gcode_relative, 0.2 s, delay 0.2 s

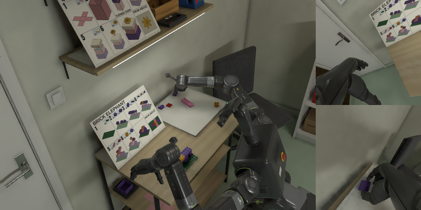R 735 -480 810, 38 0 -93, 0 -100 0, 19, tips 15 22 124, 16 70 126, 7 43 74, -10 40 66, -22 39 60. L 500 411 1015, 0 0 -100, -100 0 0, 96, tips 15 12 123, 21 -106 124, 4 -106 125, -13 -107 122, -28 -104 102. Base. Camera 77 1090 2001, 36 -71 -61, -91 -41 -7

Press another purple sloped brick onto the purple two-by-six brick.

T1 G91 G1 X0.0 Y0.0 Z0.0 A0.0 B0.0 C0.0 S0.1
T1 M100 (thumb) 1.1 9.2 -3.3
T1 M100 (index) 1.3 -11.7 -4.1
T1 M100 (middle) 0.0 -0.4 -1.3
T1 M100 (ring) 0.0 -0.1 -2.0
T1 M100 (little) 0.8 0.0 -2.1
